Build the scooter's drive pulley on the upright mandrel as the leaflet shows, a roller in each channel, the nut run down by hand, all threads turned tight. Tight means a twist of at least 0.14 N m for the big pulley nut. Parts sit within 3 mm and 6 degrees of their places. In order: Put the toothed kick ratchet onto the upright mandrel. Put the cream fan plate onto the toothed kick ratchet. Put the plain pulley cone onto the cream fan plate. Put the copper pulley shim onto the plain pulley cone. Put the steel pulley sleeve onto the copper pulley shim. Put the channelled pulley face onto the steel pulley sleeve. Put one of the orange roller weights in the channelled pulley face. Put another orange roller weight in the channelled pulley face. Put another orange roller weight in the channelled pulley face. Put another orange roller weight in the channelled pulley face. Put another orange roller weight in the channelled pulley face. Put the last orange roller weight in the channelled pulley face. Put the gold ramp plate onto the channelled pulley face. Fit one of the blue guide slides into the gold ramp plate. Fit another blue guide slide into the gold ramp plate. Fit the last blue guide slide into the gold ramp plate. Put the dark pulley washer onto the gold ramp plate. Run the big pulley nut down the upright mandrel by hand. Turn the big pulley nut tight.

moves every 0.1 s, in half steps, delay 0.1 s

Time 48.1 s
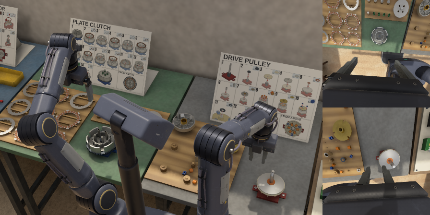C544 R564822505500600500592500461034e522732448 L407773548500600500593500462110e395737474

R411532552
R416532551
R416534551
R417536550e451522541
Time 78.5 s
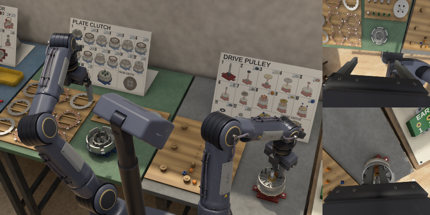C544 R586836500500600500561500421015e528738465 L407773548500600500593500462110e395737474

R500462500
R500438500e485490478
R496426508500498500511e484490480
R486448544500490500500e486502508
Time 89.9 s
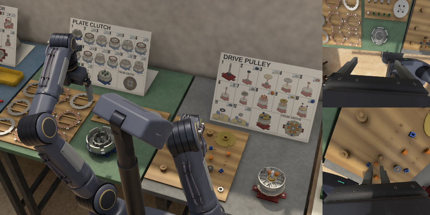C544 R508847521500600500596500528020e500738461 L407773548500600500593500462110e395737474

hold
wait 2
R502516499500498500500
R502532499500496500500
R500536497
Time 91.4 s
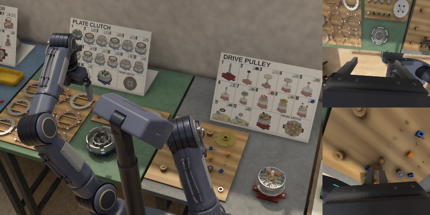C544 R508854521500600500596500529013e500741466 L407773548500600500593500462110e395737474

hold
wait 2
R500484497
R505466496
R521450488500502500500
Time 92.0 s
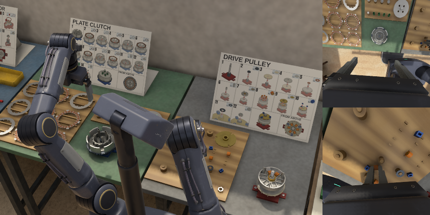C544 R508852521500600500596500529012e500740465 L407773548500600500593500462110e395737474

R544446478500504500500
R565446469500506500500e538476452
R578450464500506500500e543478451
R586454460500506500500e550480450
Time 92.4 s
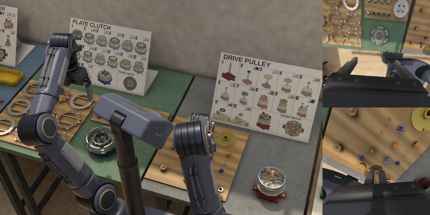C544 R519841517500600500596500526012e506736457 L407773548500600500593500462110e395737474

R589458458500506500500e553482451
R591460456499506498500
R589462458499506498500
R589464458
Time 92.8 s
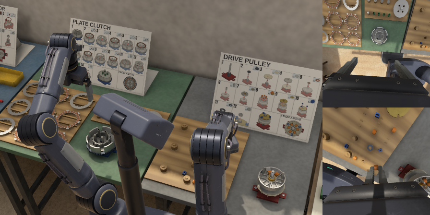C544 R537832508499600500597501522012e518732446 L407773548500600500593500462110e395737474

R593466457499506498500
R593470457499506498500e548502457
R593474457499506498500e544504462
R593478457502506499500e544504465
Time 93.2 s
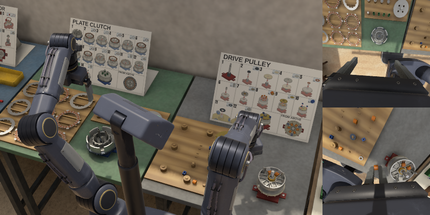C544 R556826499499600500598501518012e529731436 L407773548500600500593500462110e395737474

R593484457502506499500e537506473
R586494460499506498500e525506490
R577504465499506498500e515504506
R553514476499506498500
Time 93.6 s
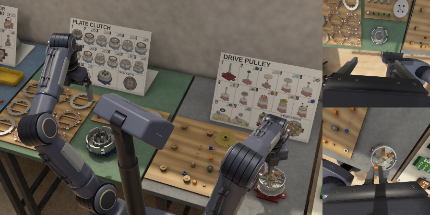C544 R575823491500600500599500514012e537732430 L407773548500600500593500462110e395737474

R530522486
R512516493502502499500
R503506498
hold
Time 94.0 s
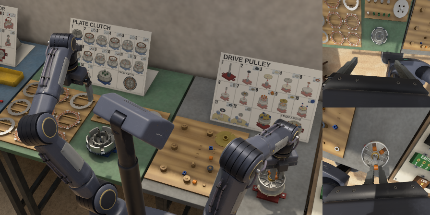C544 R581827488500600500599500511012e538732434 L407773548500600500593500462110e395737474

hold
R499498498
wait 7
R499500498
R497500500
hold
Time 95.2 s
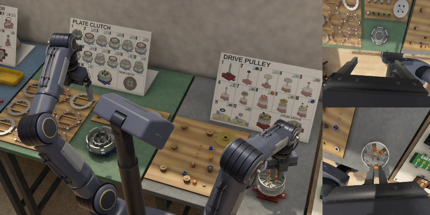C544 R581827488500600500599500511012e538732433 L407773548500600500593500462110e395737474

R499498498
hold
R500502497
R503518498
R503534498
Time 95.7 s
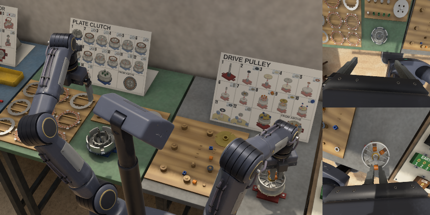C544 R581827488500600500599500511012e538732433 L407773548500600500593500462110e395737474

R502532499
R497522500500500500500
R496516498
R498514497
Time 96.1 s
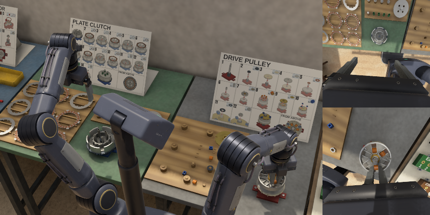C544 R581834488500600500599500512012e537733439 L407773548500600500593500462110e395737474

R500512497
R502510499
hold
hold
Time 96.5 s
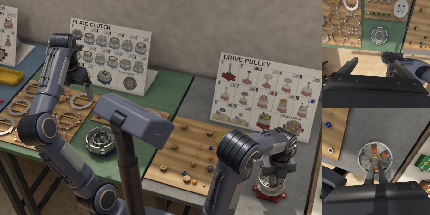C544 R581836488500600500599500511012e537733442 L407773548500600500593500462110e395737474

hold
R500500497500500500510
R500500497500500500503
hold
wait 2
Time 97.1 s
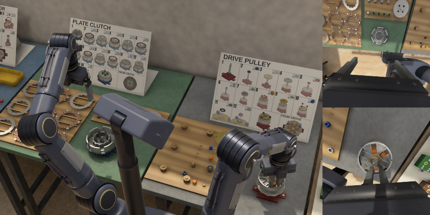C544 R581836488500600500599500512022e537733442 L407773548500600500593500462110e395737474

R499498498
hold
hold
hold
R502484499
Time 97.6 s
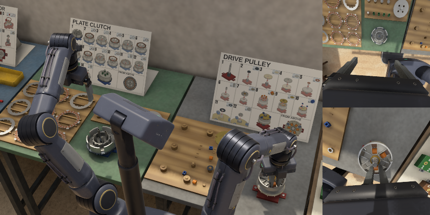C544 R581836488500600500599500511015e537733442 L407773548500600500593500462110e395737474

R502464499
R502440499e502496455
R495430504500500500511e504498453
R478450530500506500500e485498497
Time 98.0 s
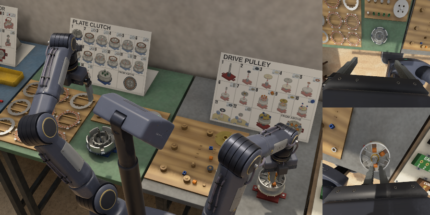C544 R581829489500600500599500512015e537732436 L407773548500600500593500462110e395737474

R459478561500514500500
R444506580499518498500
R442522582500518500500
R443532583500518500500
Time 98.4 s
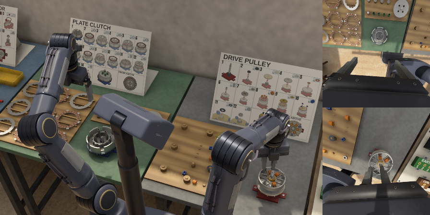C544 R574824499500600500600500503026e531732443 L407773548500600500593500462110e395737474

R444536580501518502500
R445538579501518502500
R447538578503518500500e457528578
R447542578503518500500
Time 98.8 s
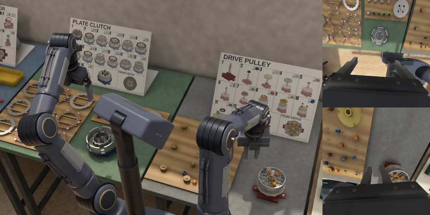C544 R562831517500600499600500490026e523736461 L407773548500600500593500462110e395737474

R447544575502518499500
R452546568500518500500
R459544561501518502500
R472538542501518502500
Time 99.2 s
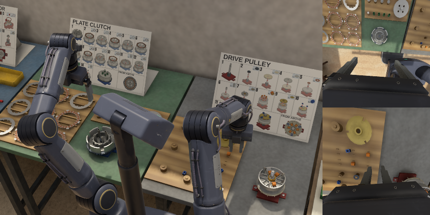C544 R551840533500600499597499477026e514744476 L407773548500600500593500462110e395737474

R483528524503516500500
R493514508503510500500
R498504501
hold
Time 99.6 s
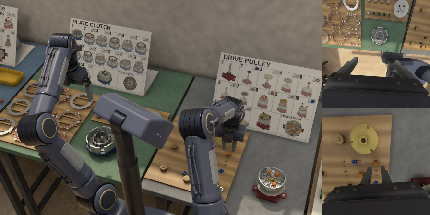C544 R547847540500600500594500467026e511748482 L407773548500600500593500462110e395737474

R502498499500500500500
hold
hold
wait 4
R500516497500502500500
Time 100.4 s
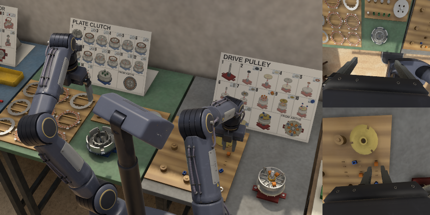C544 R547847540500600500594500466026e511748483 L407773548500600500593500462110e395737474

R500532497500504500500
R502536496
R500528497
hold
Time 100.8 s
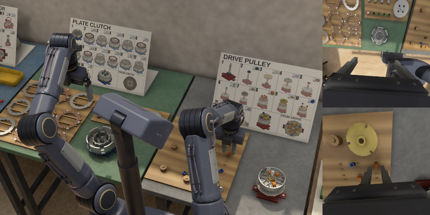C544 R547852540500600500594500465026e512750485 L407773548500600500593500462110e395737474

R500504497
hold
R500498497500500500474
Re492504503
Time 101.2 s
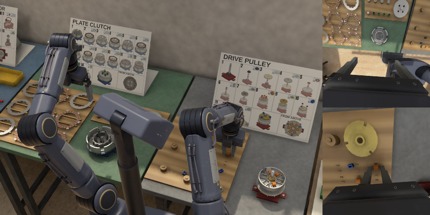C544 R547854540500600500594500465026e512751486 L407773548500600500593500462110e395737474

hold
hold
R502500499
hold
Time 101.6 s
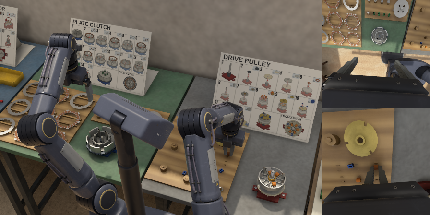C544 R547854540500600500594500465012e511751486 L407773548500600500593500462110e395737474

hold
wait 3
R502484499
R503466495
R511448481500508500500
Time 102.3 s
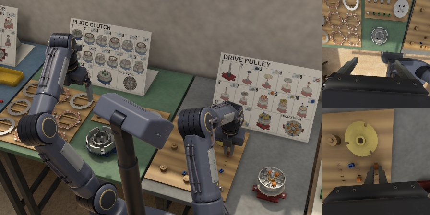C544 R547852540500600500593500465012e511751486 L407773548500600500593500462110e395737474

R517438464500518500500
R529436446500522500500
R538440432500522500500
R543448422500522500500e508466443
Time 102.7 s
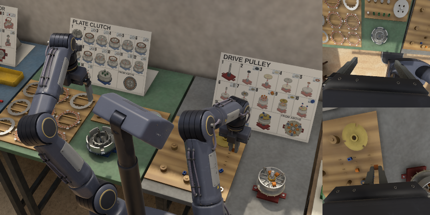C544 R551840532500600500589500454012e512744477 L407773548500600500593500462110e395737474

R545454418500524500500
R545460416500524500500
R549464413498522501500
R549470413497522500500
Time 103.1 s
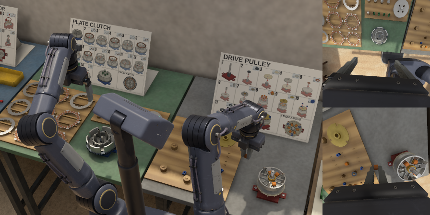C544 R561830515500600501579501439012e514737463 L407773548500600500593500462110e395737474

R547476414499522498500e510484451
R545482418499522498500
R541488427500522500500
R529500446500522500500
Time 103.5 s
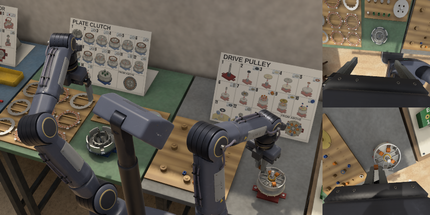C544 R570826497500600500568500427012e517733452 L407773548500600500593500462110e395737474

R520508464499520498500
R509506483499512498500
hold
hold
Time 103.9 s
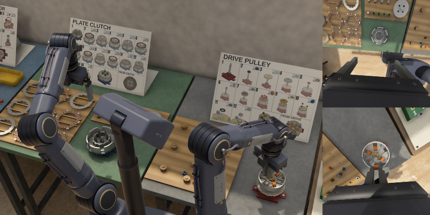C544 R574827491500600500559500419012e518732449 L407773548500600500593500462110e395737474

R499500498500500500500
hold
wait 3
R502518499500504500500
R502534499500506500500
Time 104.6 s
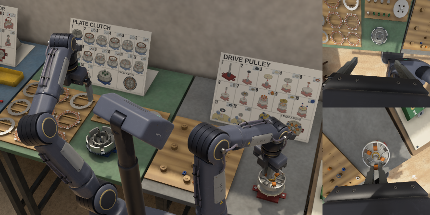C544 R574827491500600500559500419012e518732449 L407773548500600500593500462110e395737474

R502534496
R501522494
R501516494
R502514499
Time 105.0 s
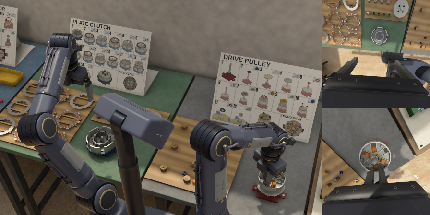C544 R574834491500600500557500418012e520733453 L407773548500600500593500462110e395737474

R500512500
R499510498
hold
hold
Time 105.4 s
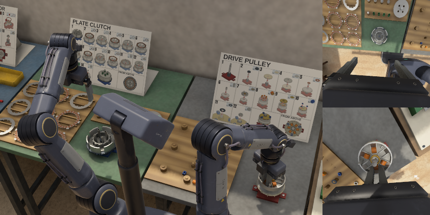C544 R574836491500600500557500418012e521734454 L407773548500600500593500462110e395737474

hold
R499500498500500500510
R500500500500500500503
hold
R500498497
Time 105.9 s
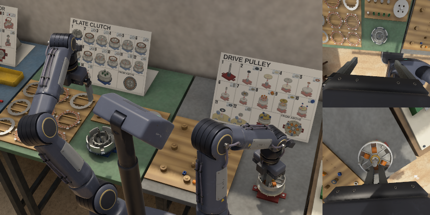C544 R574836491500600500557500418012e521734454 L407773548500600500593500462110e395737474

hold
hold
R500500497
hold
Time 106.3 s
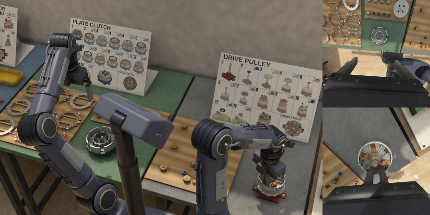C544 R574836491500600500557500418015e521734454 L407773548500600500593500462110e395737474

hold
hold
hold
hold
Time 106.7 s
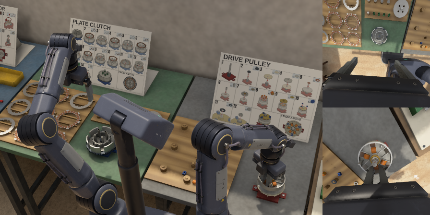C544 R574836491500600500557500418015e521734454 L407773548500600500593500462110e395737474

hold
R500484497
R500464497
R499440498
R495430504500498500511e476496473
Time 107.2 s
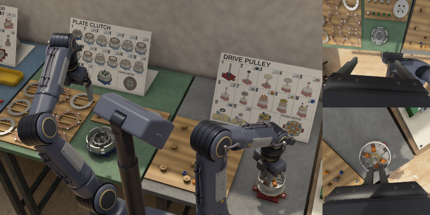C544 R574831491500600500557500418015e520733452 L407773548500600500593500462110e395737474

R471448528500490500500e473500491
R445478553500480500500e472504510
R431506567500476500500
R427524568500476500500
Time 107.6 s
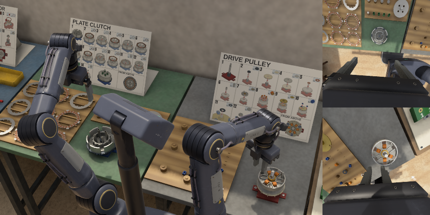C544 R566823499500600500565500424026e514733450 L407773548500600500593500462110e395737474

R427532568501476502500
R428534570501474502500
R429538569501474502500
R431540567500474500500e471524551
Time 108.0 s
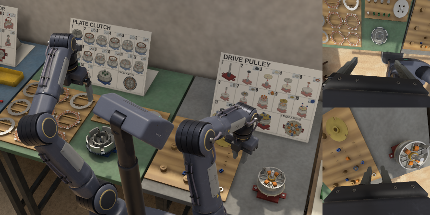C544 R551830514500600499577500437026e509735457 L407773548500600500593500462110e395737474

R430542566500474500500e468528553
R431544565501476502500e471528551
R441544557503476500500e479528545
R448542551503474500500e484526541
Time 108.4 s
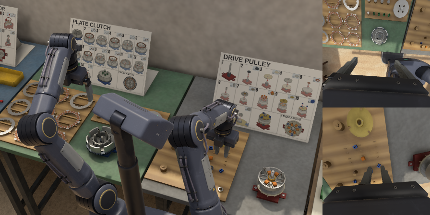C544 R536839528500600499588499452026e503741468 L407773548500600500593500462110e395737474

R465536536501474502500e492520532
R478528520501478502500
R491516507501486502500
hold
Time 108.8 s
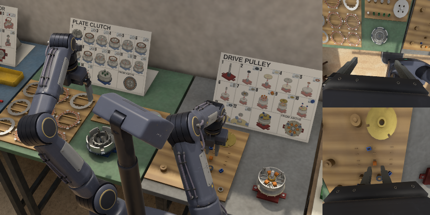C544 R529847535500600499595500468026e501746476 L407773548500600500593500462110e395737474

hold
hold
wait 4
R499516498500506500500
R499532498500510500500
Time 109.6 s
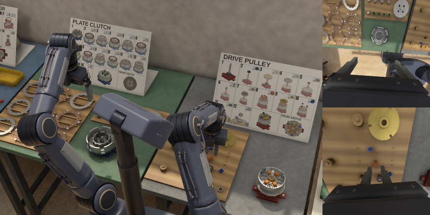C544 R529847536500600500595500469026e501746476 L407773548500600500593500462110e395737474

R499536498
R500526497
R500514497
hold
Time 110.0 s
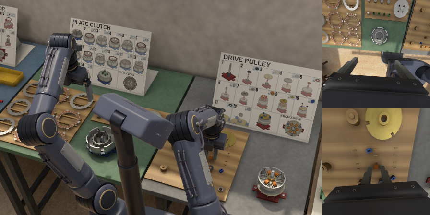C544 R529853536500600499594500465026e501748480 L407773548500600500593500462110e395737474

hold
R502498499502502499474
hold
R500500497500500500500
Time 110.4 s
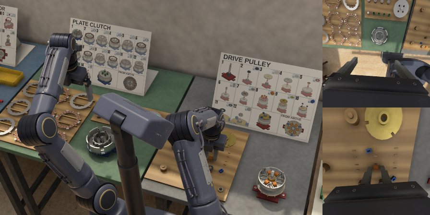C544 R529854536500600500593500464026e500749480 L407773548500600500593500462110e395737474

hold
hold
R503498498
hold
